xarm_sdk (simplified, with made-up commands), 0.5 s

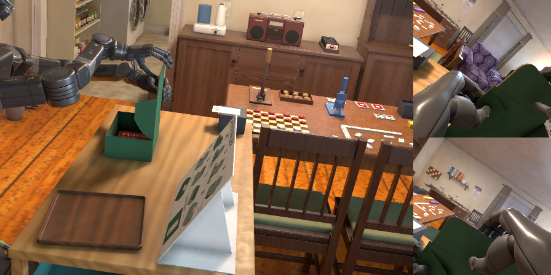R 630 157 289, 68 16 -72, 72 9 69, 50, tips 15 14 125, 21 79 126, 4 79 125, -13 80 121, -27 82 109. L 633 225 188, 26 -96 -13, -96 -26 -5, 0, tips 16 -39 123, 20 -55 125, 4 -54 125, -13 -59 120, -27 -59 109. Base. Camera 773 -1620 779, 2 93 -38, 99 2 12
right.set_servo_cartesian([630.4, 156.6, 288.7, 136.2, -3.1, 99.9])
right.set_gripper_position(443)
right.move_thumb(15.2, 14.1, 124.5)
right.move_index(20.7, 79.0, 125.7)
right.move_middle(4.0, 79.4, 125.2)
right.move_ring(-12.7, 79.6, 121.4)
right.move_little(-27.4, 82.0, 109.5)
left.set_servo_cartesian([632.6, 224.9, 187.6, -158.3, -81.9, -96.5])
left.set_gripper_position(4)
left.move_thumb(16.3, -39.0, 122.5)
left.move_index(20.0, -54.5, 125.0)
left.move_middle(3.9, -54.4, 124.9)
left.move_ring(-12.5, -58.7, 120.2)
left.move_little(-26.6, -58.7, 109.1)
base.move(0.0, 0.0, 0.0)

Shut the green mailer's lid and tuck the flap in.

right.set_servo_cartesian([628.6, 180.6, 279.1, 136.2, -3.3, 100.0])
right.set_gripper_position(444)
right.move_thumb(15.2, 14.2, 124.5)
right.move_index(20.7, 79.5, 125.4)
right.move_middle(4.1, 79.0, 124.8)
right.move_ring(-12.7, 79.3, 121.7)
right.move_little(-27.5, 82.0, 109.7)
left.set_servo_cartesian([632.8, 224.2, 183.2, -161.4, -81.6, -93.4])
left.set_gripper_position(0)
left.move_thumb(14.2, -53.5, 116.6)
left.move_index(20.4, -41.3, 119.2)
left.move_middle(4.9, -42.4, 118.0)
left.move_ring(-12.5, -58.6, 120.2)
left.move_little(-27.0, -58.1, 109.0)
